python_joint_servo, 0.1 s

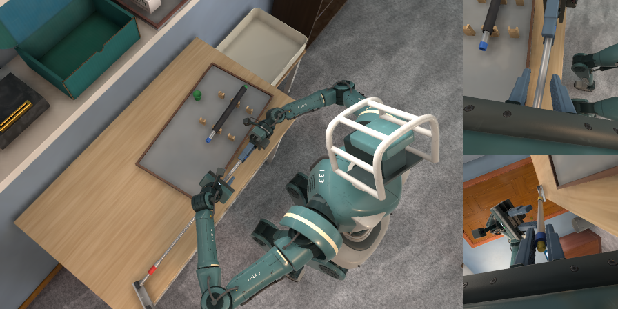R joints 44 35 -68 107 -62 30 29, 387 73 116, -1 99 -17, -10 -17 -98, 17. L joints 61 74 -71 121 -65 49 -62, 387 166 124, 11 -75 -65, -99 -2 -14, 32. Torso joints 296. Base. Camera 149 535 1420, 20 -32 -93, -78 -62 5
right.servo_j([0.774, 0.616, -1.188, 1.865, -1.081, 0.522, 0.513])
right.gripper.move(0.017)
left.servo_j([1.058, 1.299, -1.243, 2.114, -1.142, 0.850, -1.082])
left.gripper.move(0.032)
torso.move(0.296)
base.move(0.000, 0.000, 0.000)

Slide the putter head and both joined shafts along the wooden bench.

right.servo_j([0.783, 0.617, -1.195, 1.866, -1.087, 0.520, 0.526])
right.gripper.move(0.007)
left.servo_j([1.078, 1.187, -1.268, 2.136, -1.278, 0.823, -0.917])
